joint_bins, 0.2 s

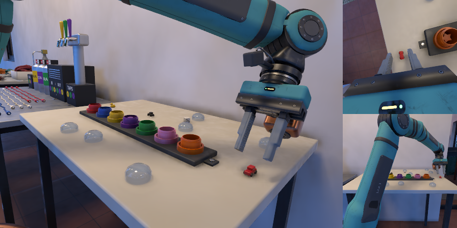R joints 58 19 88 -19 95 -40, 374 -632 49, -47 13 -88, 26 97 0, 42. Camera 0 -680 191, 84 50 -23, 52 -86 4

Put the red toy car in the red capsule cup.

128 129 131 128 125 129 67
